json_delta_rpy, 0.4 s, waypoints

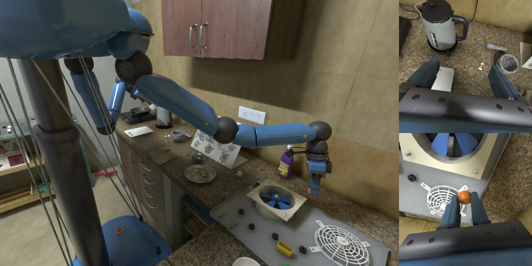R 427 -768 876, -4 -17 -98, 97 24 -8, 24. L 513 338 1009, 70 -12 -71, -16 -99 0, 94. Base. Camera -283 -775 1326, 73 57 -39, 63 -78 3

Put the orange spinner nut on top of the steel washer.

{"right": {"position": {"x": -9.7, "y": 25.9, "z": -7.2}, "rotation": {"roll": 6.5, "pitch": 3.6, "yaw": 44.0}, "grip": 0.22}, "left": {"position": {"x": -0.1, "y": 0.1, "z": 0.3}}, "base": {"forward": -0.1, "left": 0.2, "turn_left": 0.0}}
